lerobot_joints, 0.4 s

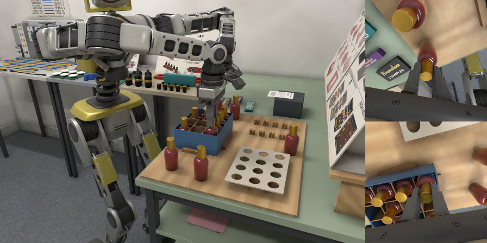R joints 100 -2 -108 72 -75 76 -131, 454 65 116, 0 0 -100, 38 -93 0, 21. L joints 110 76 -123 130 -88 89 -150, 272 314 97, -23 10 -97, -39 -92 0, 21. Torso joints 392. Base. Camera 960 -537 478, -66 62 -42, 69 72 -3
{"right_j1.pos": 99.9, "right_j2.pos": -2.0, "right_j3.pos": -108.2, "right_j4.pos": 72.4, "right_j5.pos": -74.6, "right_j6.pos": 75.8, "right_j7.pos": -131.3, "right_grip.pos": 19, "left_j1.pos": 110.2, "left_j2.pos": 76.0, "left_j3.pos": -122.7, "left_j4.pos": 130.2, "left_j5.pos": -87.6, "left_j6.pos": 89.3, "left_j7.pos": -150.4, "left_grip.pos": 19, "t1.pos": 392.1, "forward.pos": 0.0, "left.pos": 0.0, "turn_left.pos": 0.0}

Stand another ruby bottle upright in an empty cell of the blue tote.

{"right_j1.pos": 98.2, "right_j2.pos": -2.0, "right_j3.pos": -109.0, "right_j4.pos": 72.3, "right_j5.pos": -75.7, "right_j6.pos": 74.2, "right_j7.pos": -131.3, "right_grip.pos": 32, "left_j1.pos": 110.0, "left_j2.pos": 76.0, "left_j3.pos": -122.9, "left_j4.pos": 130.0, "left_j5.pos": -87.7, "left_j6.pos": 89.0, "left_j7.pos": -150.7, "left_grip.pos": 0, "t1.pos": 391.9, "forward.pos": 0.0, "left.pos": 0.0, "turn_left.pos": 0.0}
